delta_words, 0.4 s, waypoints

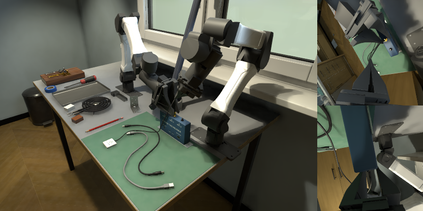R 56 407 668, 66 37 -65, 70 0 71, 28. L 58 314 619, -51 86 3, 85 51 -12, 0. Camera 513, 0 49 87, 100 1 0

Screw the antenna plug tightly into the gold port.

R left 3 down 1 near 8 ccw 29 L right 0 tipaway 0
